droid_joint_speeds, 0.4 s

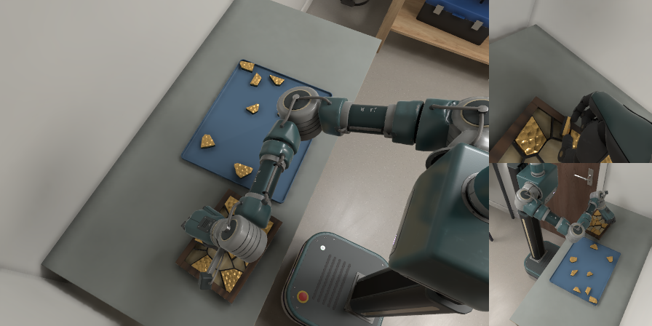R joints 68 -1 -88 96 31 -100 97, 471 184 904, 0 0 -100, 99 -10 0, 13, tips 18 27 107, 18 65 108, 6 45 64, -10 42 57, -21 41 52. Torso joints 711. Base. Camera 299 309 1759, 19 -38 -91, -89 -45 0

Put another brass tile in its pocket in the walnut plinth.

[-0.01, -0.04, -0.01, -0.06, -0.01, 0.02, 0.00, 0.93, -0.001, 0.003, -0.002, 0.000, 0.000, 0.000, 0.000, 0.000, 0.000, 0.000, 0.000, 0.000, 0.000, 0.000, 0.000, 0.000, 0.000, 0.000, 0.000]
